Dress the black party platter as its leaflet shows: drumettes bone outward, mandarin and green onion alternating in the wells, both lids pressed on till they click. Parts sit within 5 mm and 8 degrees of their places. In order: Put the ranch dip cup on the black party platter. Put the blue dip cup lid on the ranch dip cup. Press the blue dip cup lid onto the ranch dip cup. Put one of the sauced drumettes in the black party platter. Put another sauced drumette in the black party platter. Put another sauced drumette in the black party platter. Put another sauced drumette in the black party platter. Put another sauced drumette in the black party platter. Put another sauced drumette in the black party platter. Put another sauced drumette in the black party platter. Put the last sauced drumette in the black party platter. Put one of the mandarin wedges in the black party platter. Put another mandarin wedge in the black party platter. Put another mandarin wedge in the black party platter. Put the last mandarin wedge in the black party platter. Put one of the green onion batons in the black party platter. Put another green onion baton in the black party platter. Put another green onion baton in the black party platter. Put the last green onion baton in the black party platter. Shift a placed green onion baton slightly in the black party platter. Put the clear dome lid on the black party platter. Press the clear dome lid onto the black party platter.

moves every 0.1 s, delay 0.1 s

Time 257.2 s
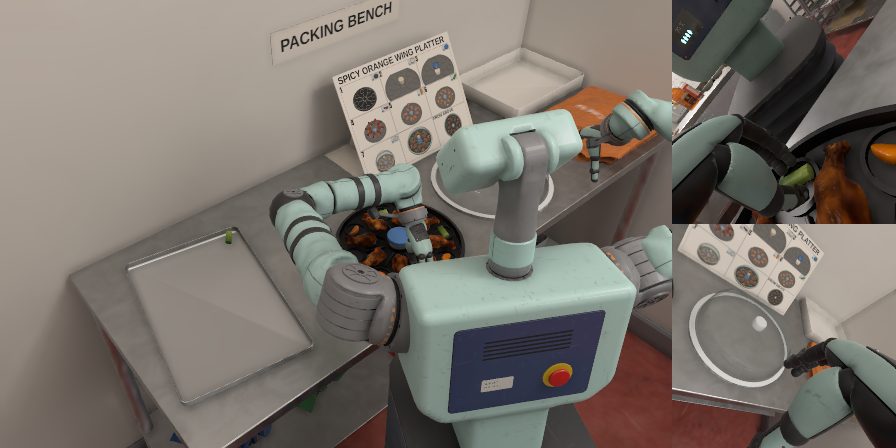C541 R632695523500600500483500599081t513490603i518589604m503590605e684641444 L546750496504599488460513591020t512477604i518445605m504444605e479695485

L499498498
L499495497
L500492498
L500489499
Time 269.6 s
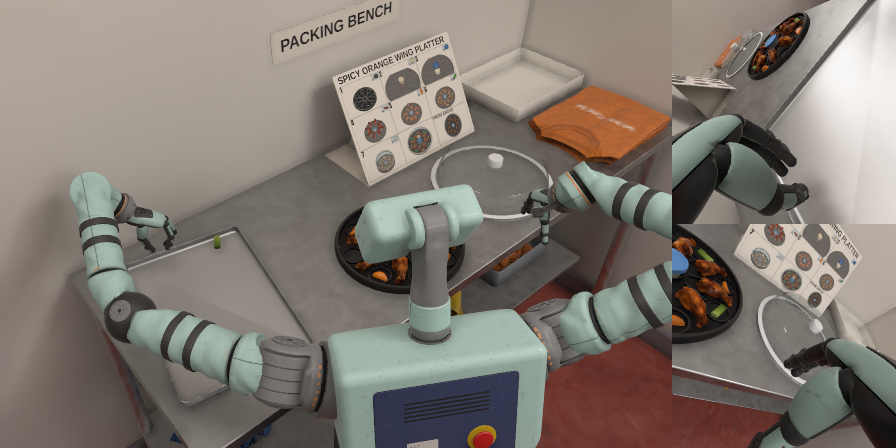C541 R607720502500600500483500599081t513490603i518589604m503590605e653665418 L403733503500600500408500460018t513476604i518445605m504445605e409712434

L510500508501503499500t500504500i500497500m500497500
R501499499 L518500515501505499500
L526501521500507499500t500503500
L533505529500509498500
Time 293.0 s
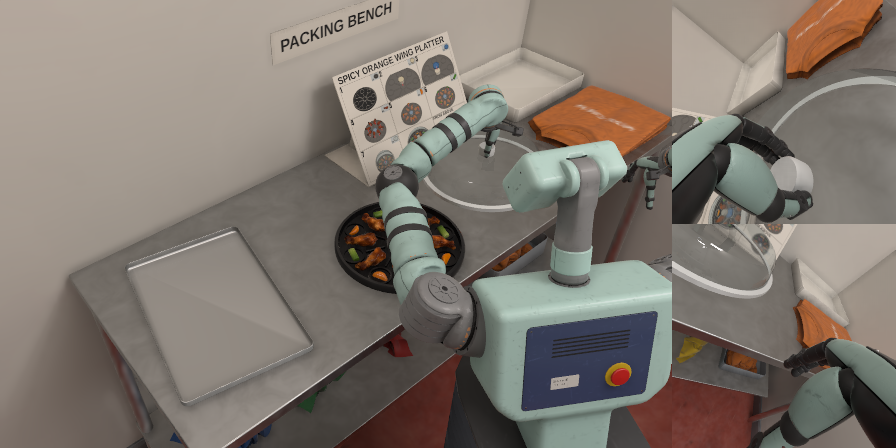C541 R672720530500600500485500599081t513490603i518589604m503590605e716664445 L595722575500600501465501406032t512483604i518439605m503437605e530699509

L466499468
L467498468
L467498468
L466499468
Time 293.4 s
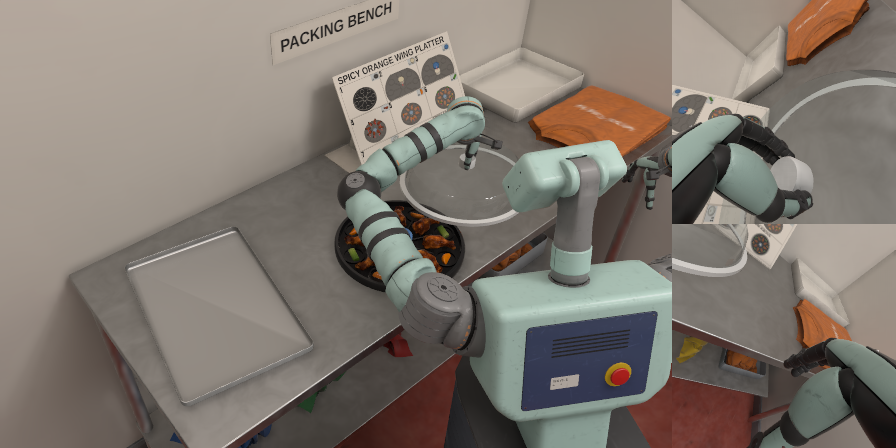C541 R672720530500600499485500599081t513490603i518589604m503590605e716664445 L580721562500600501465501406032t512483604i518440605m503437605e510699503

L466499468
L466499468
L467499468
L467499468
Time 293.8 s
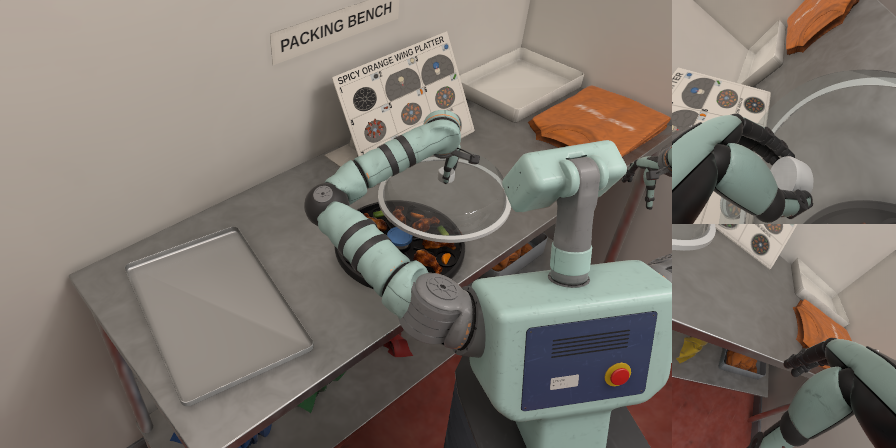C541 R672720530500600500485500599081t513490603i518589604m503590605e716664445 L565721548500600501465501406032t512483604i518440605m503437605e494698492

L467498468
L467499468
L467501469
L470505472
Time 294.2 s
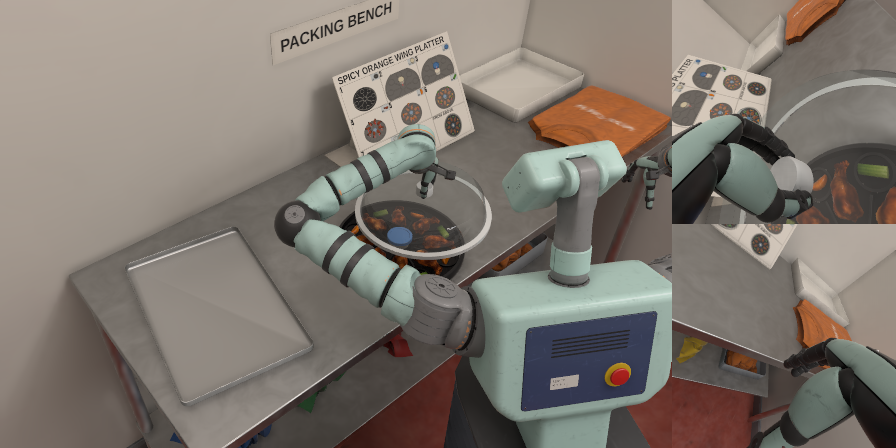C541 R672720530500600500485500599081t513490603i518589604m503590605e716664445 L553721537500600501465501406032t512483604i518440605m503437605e481697476

L475508476
L482508483
L490506489
L496503494
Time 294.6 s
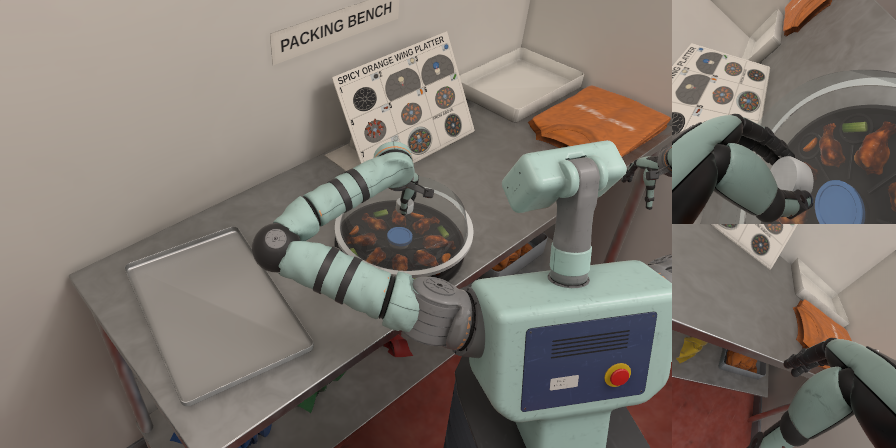C541 R671720530500600500485500599081t513490603i518589604m503590605e716664445 L541724526500600501465501406032t512483604i518440605m503437605e473696460

hold
hold
L500498499
L499499499
L499503499
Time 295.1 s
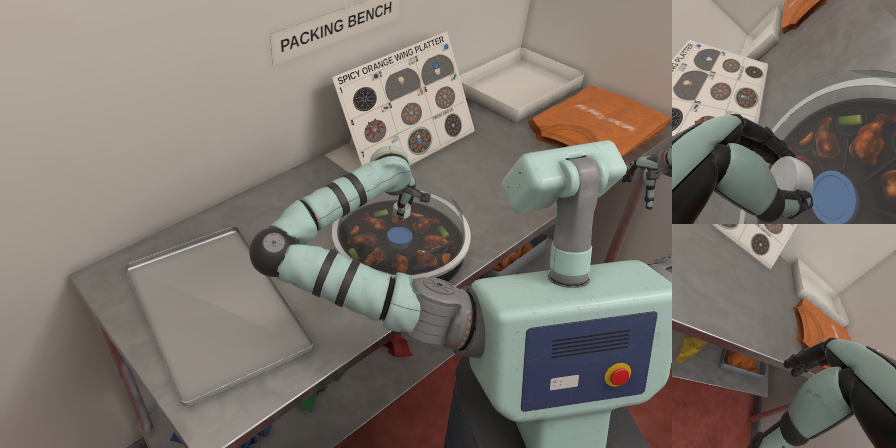C541 R671720530500600500485500599081t513490603i518589604m503590605e716664446 L539726524499600500465500406032t512483604i518440605m503437605e472696458

L499508500
L499511500
L500512499
L500510499
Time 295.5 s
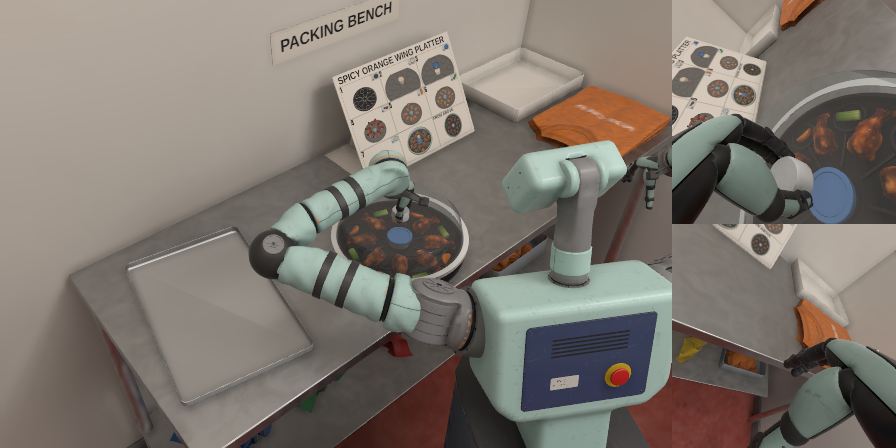C541 R671720530500600500485500599081t513490603i518589604m503590605e716664445 L538730524500600500465500406032t512483604i518440605m503437605e472697457

L500508499
L500505499
L500505499
L499506499
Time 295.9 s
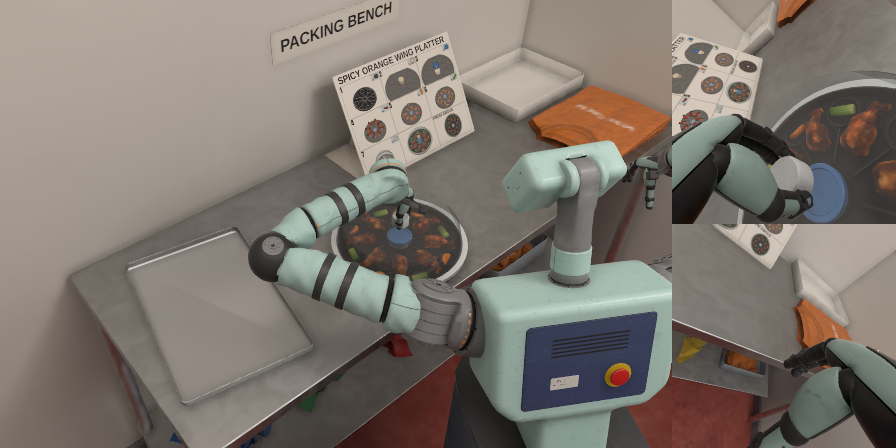C541 R672720530500600500485500599081t513490603i518589604m503590605e716664445 L538734524500600500465500406032t513483604i518440605m503437605e472698457

L499509499
L499511500
L499512500
hold
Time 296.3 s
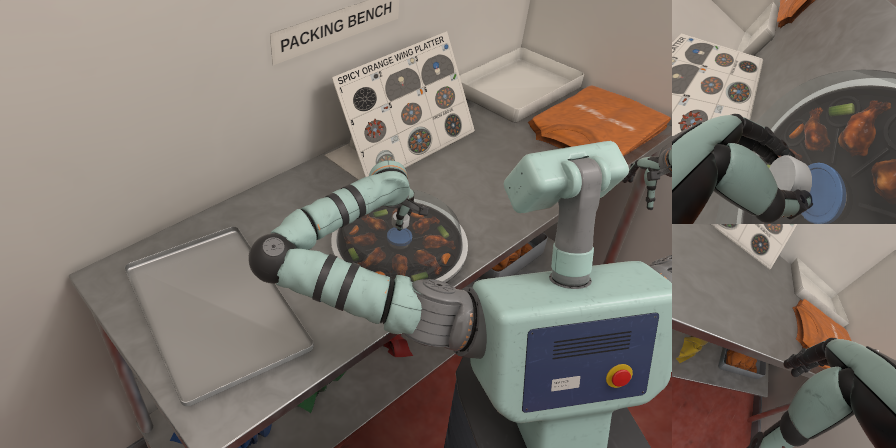C541 R672720529500600500485500599081t513490603i518589604m503590605e716664446 L539734524499600501465501406031t512483604i518440605m503437605e472699457

L498510500499500499500
L498507500
L498502499
L499499499
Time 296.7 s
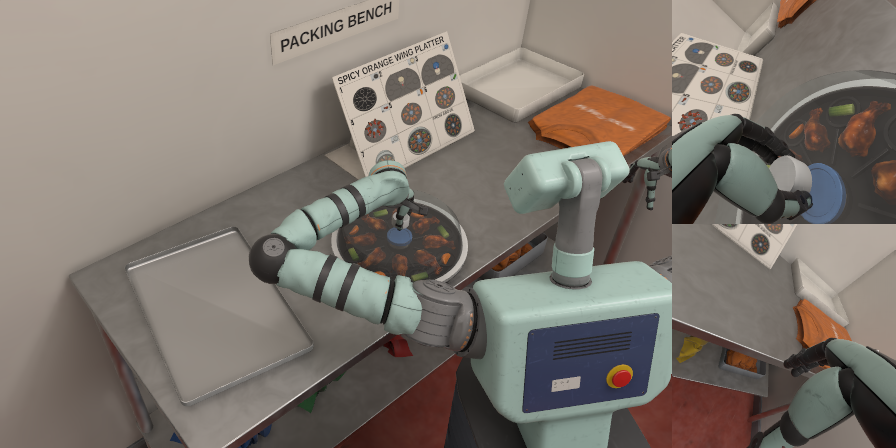C541 R672720530500600500485500599081t513490603i518589604m503590605e716664446 L539734524500600501465501406031t512483604i518440605m503438605e472699457

L499497499
L499496499
L499495499
hold
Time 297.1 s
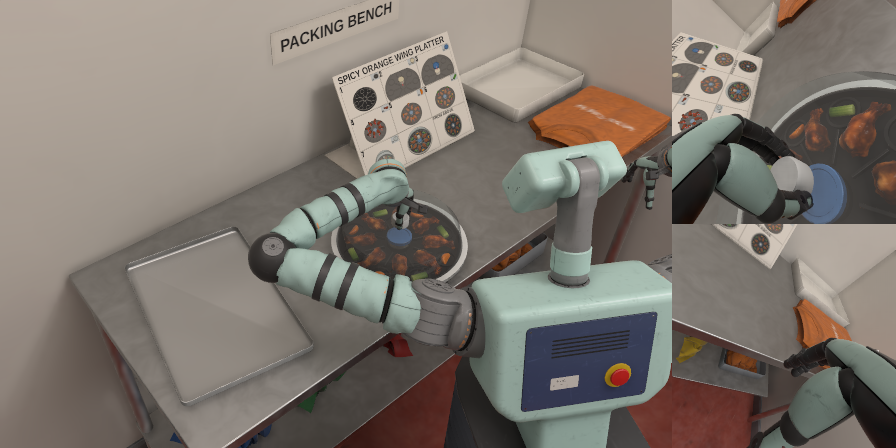C541 R671720530500600500485500599081t513490603i518589604m503590605e716664446 L538734524500600500465500406032t513483604i518440605m503437605e472698457

L500495499
hold
hold
hold
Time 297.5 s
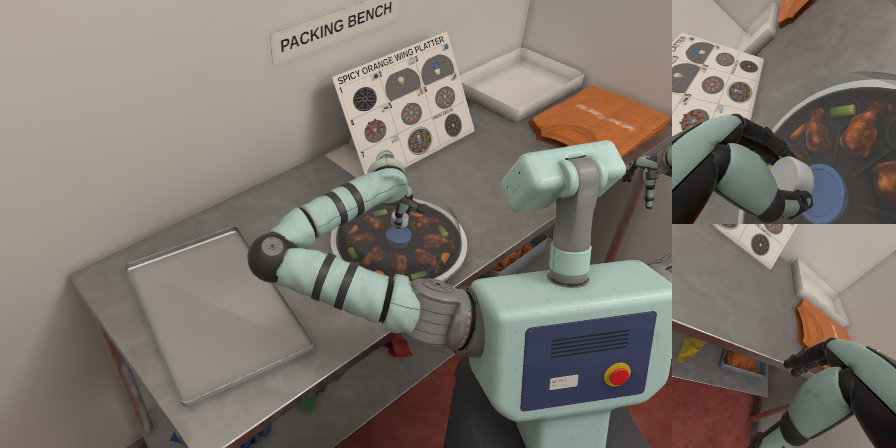C541 R671720530500600500485500599081t513490603i518589604m503590605e716664445 L538733524500600500465500406032t512483604i518440605m503437605e472698456

hold
L501498499
L501500498
L500500498
L500499499t502480495i499512497m501507498
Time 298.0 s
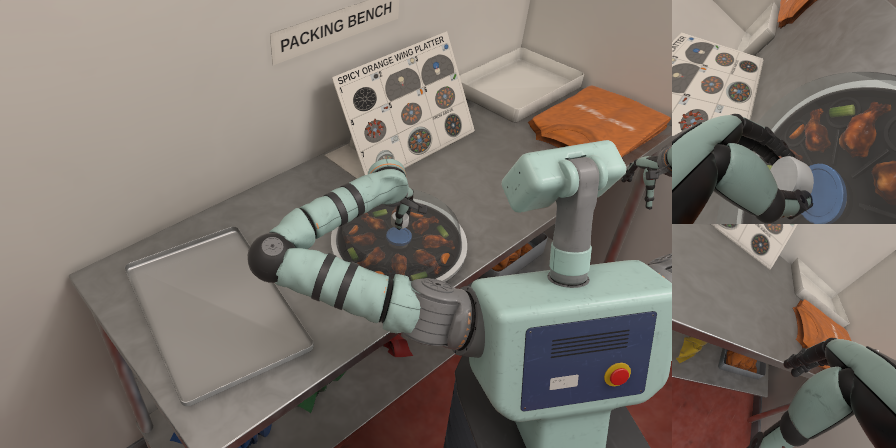C541 R671720530500600500485500599081t513490603i518589604m503590605e716664445 L538734524500600500465500406032t512483604i518440605m503437605e472698457

Lt501493499i500504499m500503499
Lt500501500i500499500m500499500
Lt500501500i500499500m500499500
Lt500502500i500498500m500498500
Lt500502500i500498500m500498500
Lt500506500i500494500m500494500
Lt500507500i500493500m500493500
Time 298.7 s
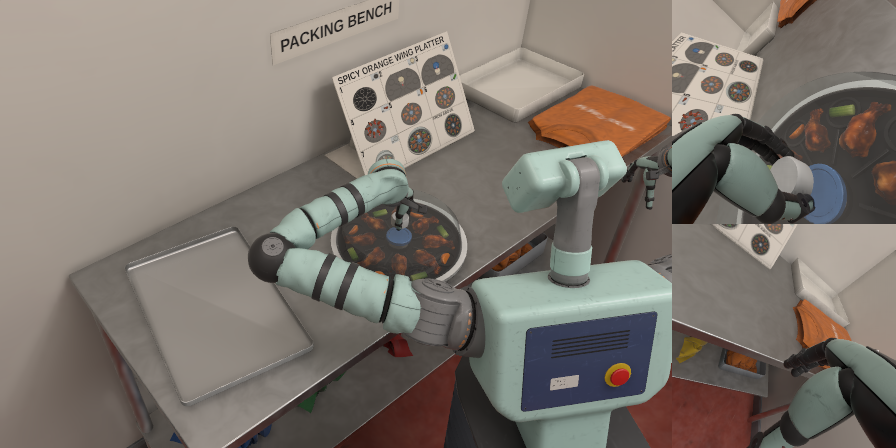C541 R671720530500600500485500599081t513490603i518589604m503590605e716664445 L538734524500600500465500406038t512486604i518437605m503434606e472698457

L500499499m500496500
Lt500503500i499497500
L500498499i499498500m501499500
L500494499t500504500i500495500m501496500
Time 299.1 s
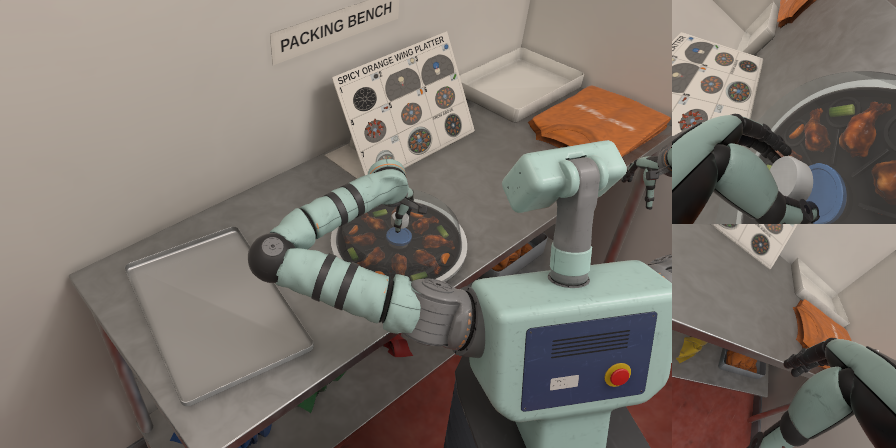C541 R671720530500600500485500599081t513490603i518589604m503590605e716664445 L538734524500600500465500406050t512492604i518430605m503429606e472698457

L500488498
L500478497i500497500
L500470495
L501465486
